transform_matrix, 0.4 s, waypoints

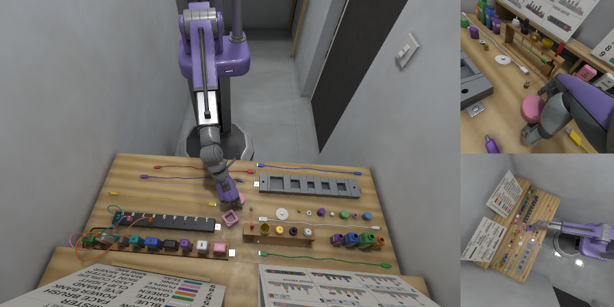R 715 90 26, -6 26 -96, 98 18 -1, 46, tips 14 3 121, 15 91 122, 6 36 87, -9 32 78, -18 32 70. Base. Camera 1066 44 891, -55 4 -83, 9 100 -2
matrix: -0.170 0.984 -0.058 0.715 0.950 0.179 0.257 0.090 0.263 -0.012 -0.965 0.026; gripper: 0.046; thumb: 0.014 0.003 0.121; index: 0.015 0.091 0.122; middle: 0.006 0.036 0.087; ring: -0.009 0.032 0.078; little: -0.018 0.032 0.070
base: 0.000 0.000 0.000

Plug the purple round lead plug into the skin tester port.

matrix: -0.154 0.987 -0.050 0.715 0.951 0.162 0.263 0.092 0.267 -0.007 -0.964 0.031; gripper: 0.044; thumb: 0.014 0.005 0.121; index: 0.015 0.090 0.121; middle: 0.006 0.037 0.087; ring: -0.009 0.031 0.078
